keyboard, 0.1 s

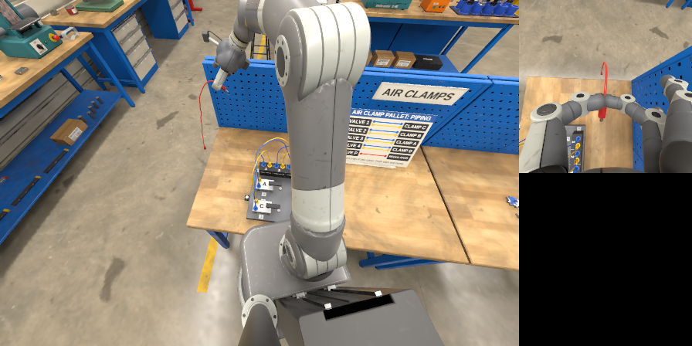R -167 427 677, -55 83 13, 15 -6 99, 0, tips 0 -12 159, 30 95 176, 0 6 162, -30 95 176. Base. Camera 891, 0 85 52, 100 0 0

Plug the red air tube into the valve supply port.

> d28 f4 s1 q1 l1
